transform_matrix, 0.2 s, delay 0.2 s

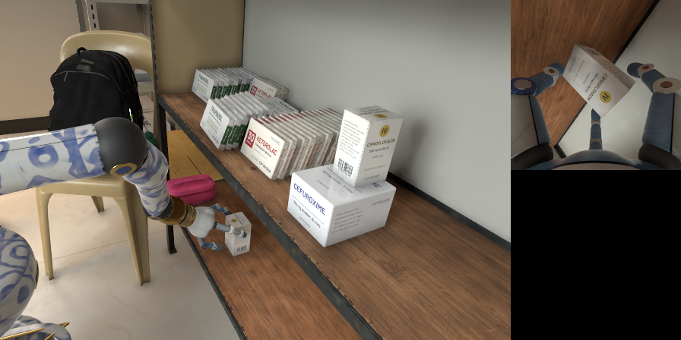R 691 163 72, 80 -1 -60, 60 -2 80, 102, tips 0 -59 147, 51 29 147, -51 29 147. Camera 342 -559 732, 44 75 -48, 88 -48 6
matrix: 0.016 0.600 0.800 0.691 1.000 -0.017 -0.007 0.163 0.010 0.800 -0.600 0.072; gripper: 0.102; thumb: 0.000 -0.059 0.147; index: 0.051 0.029 0.147; middle: -0.051 0.029 0.147

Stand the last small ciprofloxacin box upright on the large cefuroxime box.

matrix: 0.014 0.599 0.801 0.696 1.000 -0.017 -0.005 0.163 0.011 0.801 -0.599 0.070; gripper: 0.098; thumb: 0.000 -0.054 0.147; index: 0.048 0.028 0.147; middle: -0.049 0.028 0.147
